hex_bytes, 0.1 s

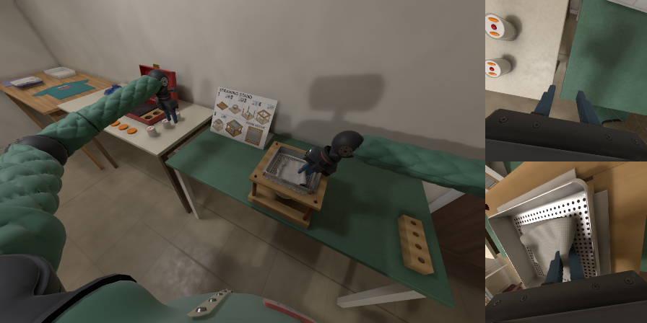R 253 515 444, -38 90 21, 78 44 -44, 12. L -392 477 798, 0 100 0, 87 0 -50, 41. Base. Camera 683, 0 71 70, 100 0 0

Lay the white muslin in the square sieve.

80180B7B1800800800D0E800800800800800800A1B800800800
